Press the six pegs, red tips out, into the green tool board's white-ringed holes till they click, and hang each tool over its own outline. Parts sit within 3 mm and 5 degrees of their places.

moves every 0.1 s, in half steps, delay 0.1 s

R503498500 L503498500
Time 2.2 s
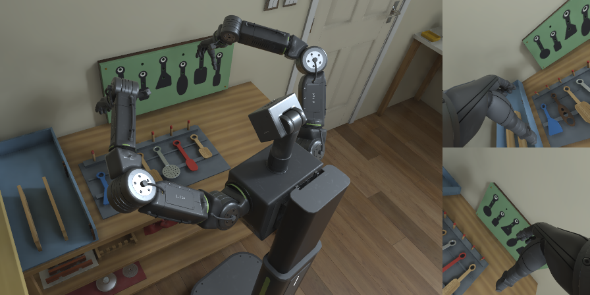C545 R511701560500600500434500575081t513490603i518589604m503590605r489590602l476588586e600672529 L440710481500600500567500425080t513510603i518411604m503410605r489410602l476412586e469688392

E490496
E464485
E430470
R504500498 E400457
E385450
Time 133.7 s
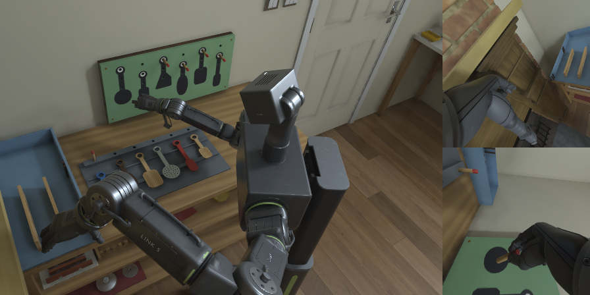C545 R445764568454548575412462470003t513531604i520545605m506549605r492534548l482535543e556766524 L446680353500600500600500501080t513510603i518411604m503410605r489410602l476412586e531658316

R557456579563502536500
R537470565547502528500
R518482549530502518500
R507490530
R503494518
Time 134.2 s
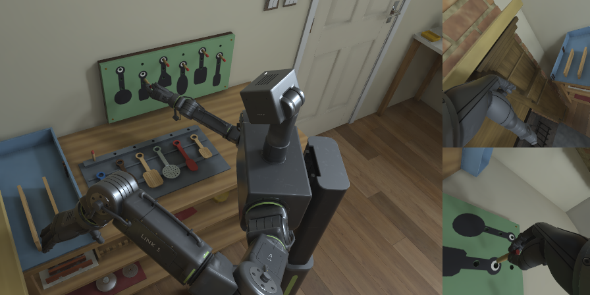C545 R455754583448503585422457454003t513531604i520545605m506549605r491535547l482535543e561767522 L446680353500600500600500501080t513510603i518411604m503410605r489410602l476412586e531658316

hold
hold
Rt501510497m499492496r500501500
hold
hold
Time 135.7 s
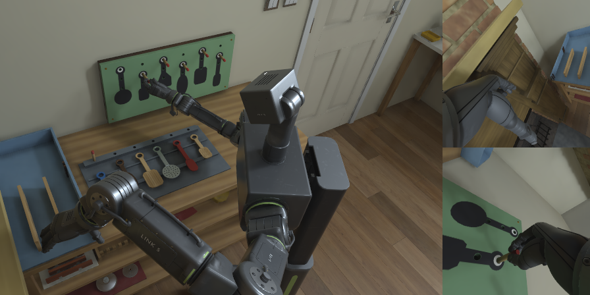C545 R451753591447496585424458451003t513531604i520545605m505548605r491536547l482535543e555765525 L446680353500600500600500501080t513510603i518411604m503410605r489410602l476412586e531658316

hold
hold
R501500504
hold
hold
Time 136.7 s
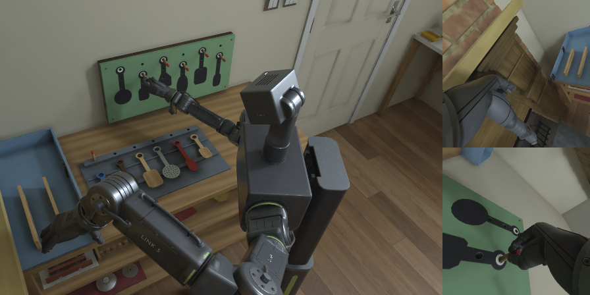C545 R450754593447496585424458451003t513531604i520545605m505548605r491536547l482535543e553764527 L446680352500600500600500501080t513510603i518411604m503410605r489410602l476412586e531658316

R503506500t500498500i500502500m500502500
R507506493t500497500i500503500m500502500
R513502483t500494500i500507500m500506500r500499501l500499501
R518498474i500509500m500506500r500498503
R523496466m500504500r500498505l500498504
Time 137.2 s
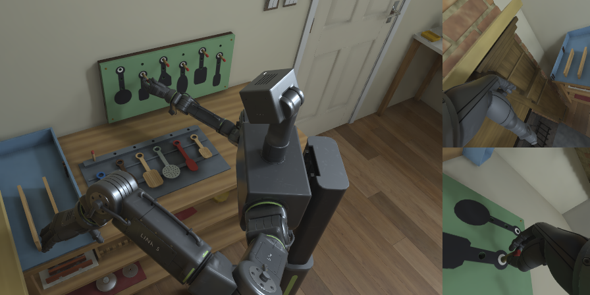C545 R450755593447497585424458451011t513527604i520549605m505553605r491536547l482535543e554764526 L445680353500600500600500501080t513510603i518411604m503410605r489410602l476412586e531658316

R521496468t499498500
R517498476t499503500i500498500m501498500r500500506l501499506
Rt499505500m501496500
R505498496m500496500
Rt500504500i500497500m500496500
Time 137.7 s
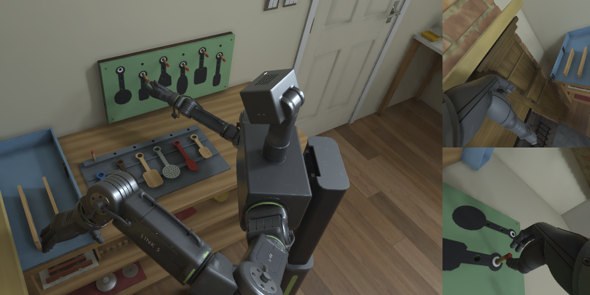C545 R453755587447497585424458451016t512525604i520554605m505555605r491534555l482533549e558767523 L446680353500600500600500501080t513510603i518411604m503410605r489410602l476412586e531658316

R500498500t500503500i500497500m500496500
Rt500503500i500497500m500496500
Rt500503500i500497500m500495500
Rt500504500i500497500m500495500
Ri500496500m500495500
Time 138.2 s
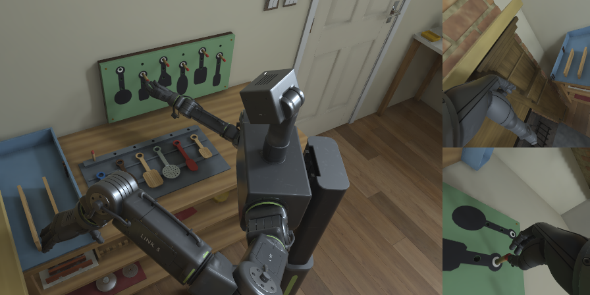C545 R453755587447497585424458451006t512531604i520550605m505548605r491534556l482533550e558767523 L446680353500600500600500501080t513510603i518411604m503410605r489410602l476412586e531658316

Rt500504500i500496500m500495500
R501496502t500504500i500496500
R502496506i500496500
R500494510t500502499i499500500
R497496512t501508497i499497499m499495498r500500499l500500499
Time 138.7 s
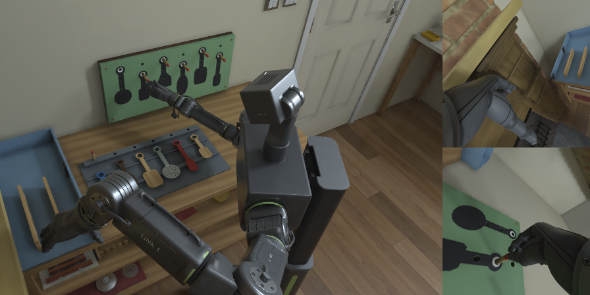C545 R453754588447497585424458451000t513535605i520544605m506543606r491534556l482533550e558767523 L446680353500600500600500501080t513510603i518411604m503410605r489410602l476412586e531658316

R493496515r500500497l500500498
R491498519t500505499i500498500m500498500
R488500524t501508498i500498499m500497499l501500498
R485502528r500500498
R487504527r500501498l500501498
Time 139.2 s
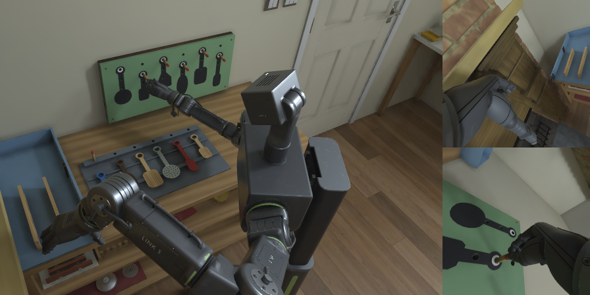C545 R452753589447496585424458451000t513535605i520543605m505540604r491534553l482533548e556765525 L446680352500600501600500501080t513510603i518411604m503410605r489410602l476412586e531658316

hold
Ri499497499
hold
R488504521
hold
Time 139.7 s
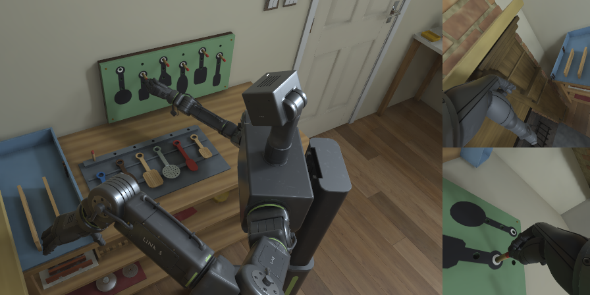C545 R452753590447496585424458451000t514539604i520545605m505540604r492535551l482534546e555765525 L446680352500600501600500501080t513510603i518411604m503410605r489410602l476412586e531658316

R490504517
R502504496
R514506468496500498500
R520512419485500496500
R519516376470502492500
R490522359451502486500t499501499i499500500m500502500r500500501l500500501
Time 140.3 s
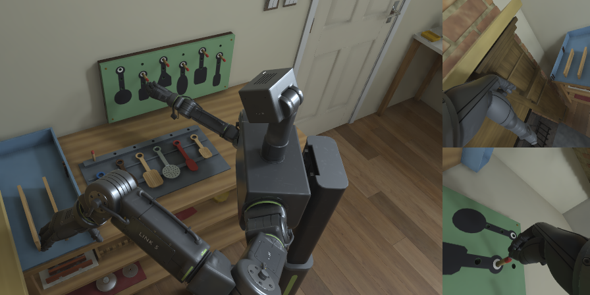C545 R453755584447501585423457453000t514538604i520544605m505540605r492535551l482534546e558767522 L445680354501600500600499501080t513510603i518411604m503410605r489410602l476412586e531658316

R453532366433504482500t499491500i501507500m500510500r500499503l501499502
R419542381423506479500t499485500i500512500m500516500l501499503e411534431
R401550397419508477500t499485501i500511500r500499503e379528427
R395550403418510475500r500500502e359514424
R394550404419510472500t500496500l500500501e357496438
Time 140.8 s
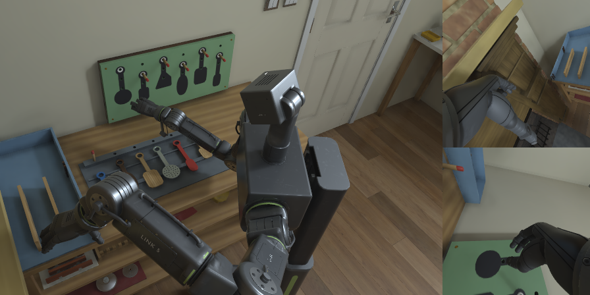C545 R441765558455548575415451480019t513524605i520556605m505555605r492534555l482533549e550775506 L445680353500600500600500501080t513510603i518411604m503410605r489410602l476412586e531658316

R395546403419512470500l500500501e360476460
R397548404421516469500e363460478
R394548408422518467500e368444492
R394550411424520466500e367432493
R398550416425520465500e371418499
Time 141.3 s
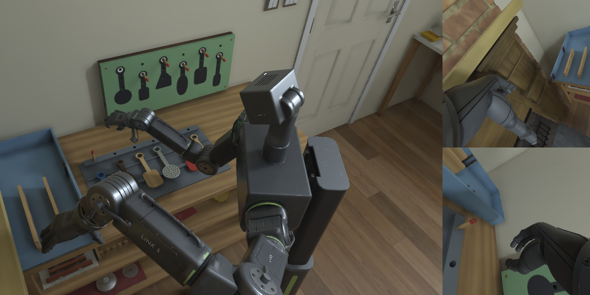C545 R419777537476589539406469514022t513522604i520557605m505557605r492534555l482533550e522771498 L446680353500600500600500501080t513510603i518411604m503410605r489410602l476412586e531658316

R407548422433520465500e378410495
R431544439447516471500
R455540458464512481500
R478530476480506490500
R490520490
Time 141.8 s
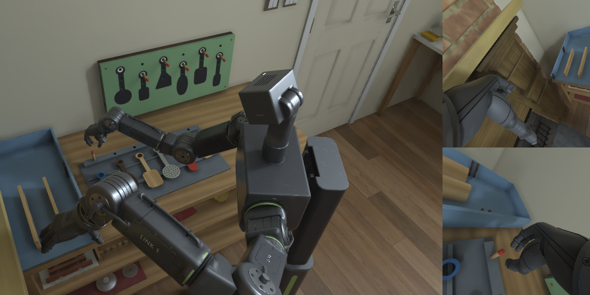C545 R404787523499600502405498532022t513522604i520557605m505557605r492534555l482533550e499756496 L445680353500600500600500501080t513510603i518411604m503410605r489410602l476412586e532658316

R498510497
hold
hold
hold
R496516501
R491532501
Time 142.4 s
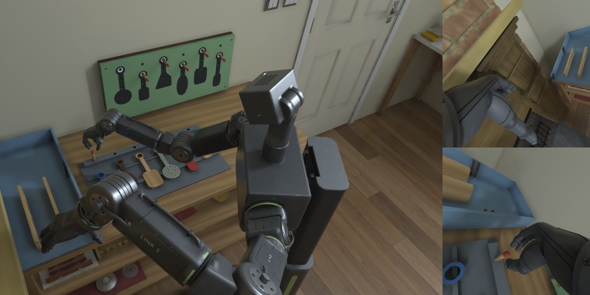C545 R403789521500600500406500533022t513522604i520557605m505557605r492534555l482533550e497753496 L446680353500600500600500501080t513510603i518411604m503410605r489410602l476412586e532658316

R493544500
R497546502t500503500i500497500m500498500
R501534502t500505500i500495500m500496500
Ri500495500
R503506500t500504500i500495500m500496500
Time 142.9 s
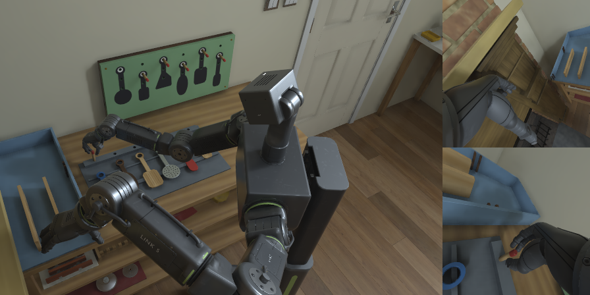C545 R401797522500600500406500533018t513524604i520555605m505555605r492534555l482533550e496752496 L445680353500600500600500501080t513510603i518411604m503410605r489410602l476412586e532658316

Rt500504500i500495500m500496500
Rt500504500i500495500m500496500
Rt500504500i500494500m500496500
Rt500504500i500494500m500496500
Rt500501500i500497500m501500500
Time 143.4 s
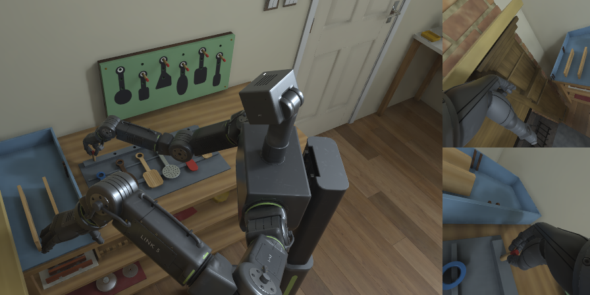C545 R401798522500600500406500533007t513529605i520548606m505550605r492534555l482533550e496752496 L446680353500600500600500501080t513510603i518411604m503410605r489410602l476412586e532658316

R503484500t500506498i499498499m500498499r500500499
R503458500t501511496i498497498m500496498r500500497l500500498
R507420507505498504500t501513495i498496497m499494497
R517382517516494508500t501511496i499495497l501500498
R533368535533490518500r500500498l501501498
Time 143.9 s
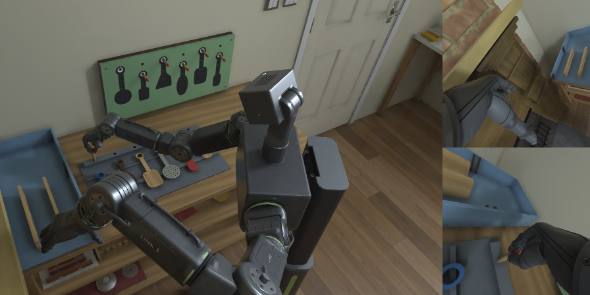C545 R401793522499600501405499533004t513531604i520546606m505549605r492534553l482533548e496753496 L445680353500600500600500501080t513510603i518411604m503410605r489410602l476412586e532658316

R550376555549484527500i499494498r500500498
R563396570563480533500r500500498l500500498
R569414578572478535500
R569428581576480534500i499496499r500500498l500500498
R569434581578480530500
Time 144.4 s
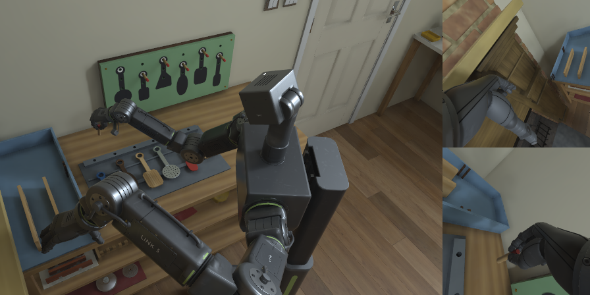C545 R410769534480592533405473518003t513532604i520545605m505549605r492534551l482533546e509762503 L446680353500600500600500501080t513510603i518411604m503410605r489410602l476412586e532658316

R567436582580482529500
R567438582582484528500t500509497m500494497r500501498l500501498
R566438585582486528500
R566440585583488526500
R565440584582490525500
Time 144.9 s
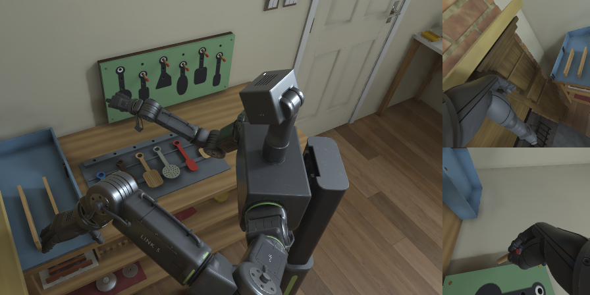C545 R422755552458556571413453485003t513532604i520545605m505549605r492535548l482534543e530767516 L446680353500600500600500501080t513510603i518411604m503410605r489410602l476412586e531658316

R561444582580492521500r500501499l500501500
R550452573570496519500
R531466564552498514500
R516480545533500508500
R505490531
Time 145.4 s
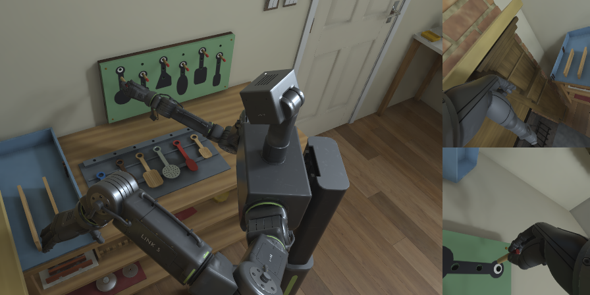C545 R433742569448507585421456456003t513532604i520545605m505549605r492536547l482535543e543767522 L446680353500600500600500501080t513510603i518411604m503410605r489410602l476412586e531658316

R502494516
R503496508503500500500
R502496503
hold
hold
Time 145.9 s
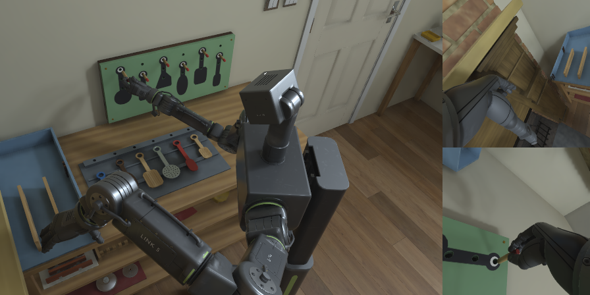C545 R433741573448500586422458453003t513532604i520545605m505549605r492536547l482535543e543766523 L446680353500600500600500501080t513510603i518411604m503410605r489410602l476412586e531658316

hold
R495504511501498502500
R491508521501496502500
R489506523501496502500
R490500517
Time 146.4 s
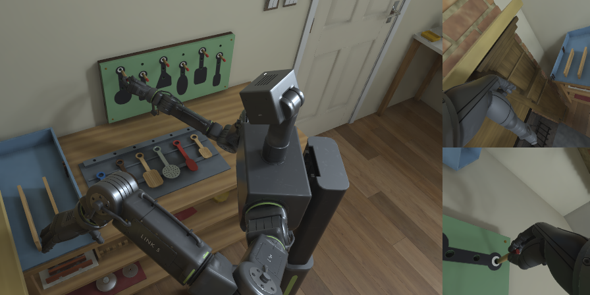C545 R432742575447500585423458452003t513532604i520545605m505549605r492536547l482535543e542766523 L446680353500600500600500501080t513510603i518411604m503410605r489410602l476412586e531658316

R491494511500498500500
R493492510
R494494512t499509497m500493497r499501500
R492496513
R492498513
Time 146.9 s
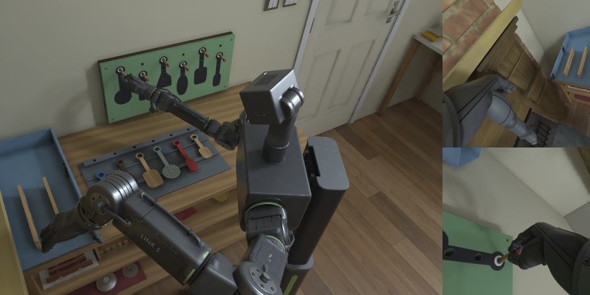C545 R430741578446499584424458451003t513532604i520545605m505549605r492536547l482535543e540764525 L446680353500600500600500501080t513510603i518411604m503410605r489410602l476412586e531658316

R494498512
hold
R500500510
hold
hold
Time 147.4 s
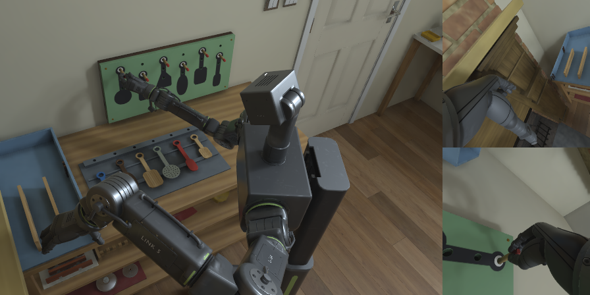C545 R429741579446499584424458451002t513532604i520544605m505549605r491536547l482536543e538763526 L446680352500600500600500501080t513510603i518411604m503410605r489410602l476412586e531658316

hold
hold
R499500508t500514495i499495498m500491496
R495500514t500515494m500491495
R495500514t500516494i498494498m500490495
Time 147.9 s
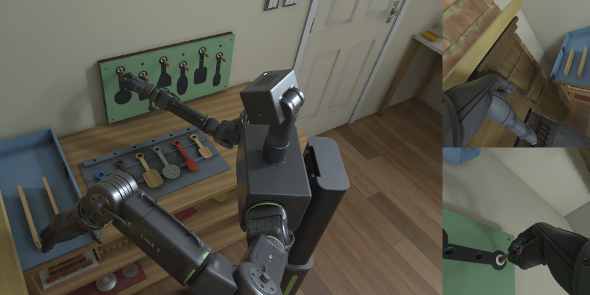C545 R429741580446499584424458451002t513532604i520544605m505549605r491536547l482536543e538763526 L446680353500600500600500501080t513510603i518411604m503410605r489410602l476412586e531658316

R497502512i498495498
hold
hold
R498502511
hold
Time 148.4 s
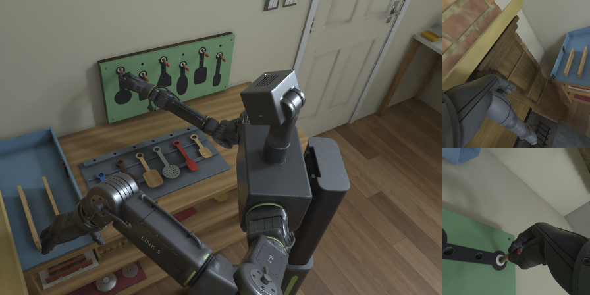C545 R428741580446499584424458451001t513532604i520543605m505549604r491536547l482536543e537762526 L446680352500600500600500501080t513510603i518411604m503410605r489410602l476412586e531658316

hold
R501500504t500508497i499498499m500495498
R503500500t501500500i500500501m500499500
R502504499t500499500i500501500m500501500
R502508499t500498500i500501500m500501500
R506506495t500498500i500502499m500502500
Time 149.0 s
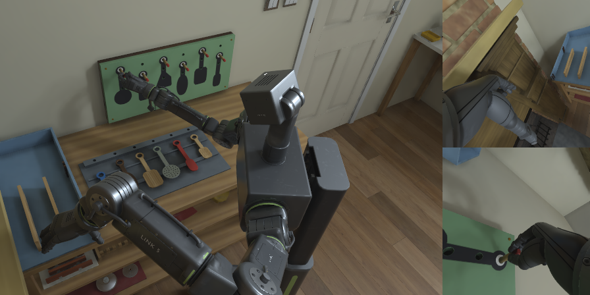C545 R428741580446499584424458451004t513531604i520544606m505551605r491536547l482536543e537763526 L445680353500600500600500501080t513510603i518411604m503410605r489410602l476412586e531658316

R511502487t500498500i500504500m500502500
R518498477t500494500i500510500m500507500r500498502l500498502
R523496471t500494500i500510500r500499502l500499503
R522498472i500507500m500503500r500498505l501498504
R516498478t500503500i500497500m501497500r500499507l501499505
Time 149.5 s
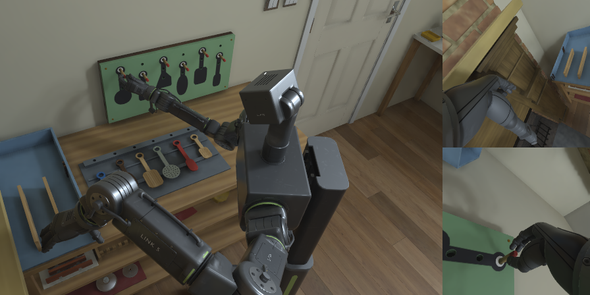C545 R430742577446500584424458451017t513525604i520553605m505557605r491535549l481534545e540764525 L446680353500600500600500501080t513510603i518411604m503410605r489410602l476412586e531658316

Ri500497500
Ri500496500m500496500
R503498500t500504500i500496500m500495500l500500501
hold
Rt500503500i500496500m500495500
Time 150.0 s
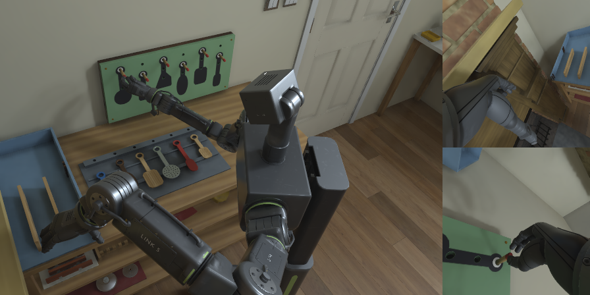C545 R432742574446500584424458451011t513528604i520551605m505553605r491534555l482533550e542766523 L446680353500600500600500501080t513510603i518411604m503410605r489410602l476412586e531658316

Rt500503500i500496500m500495500
R502498499t500503500i500496500m500495500
Rt500503500i500496500m500495500
Rt500503500i500496500m500495500
R501496502t500504500
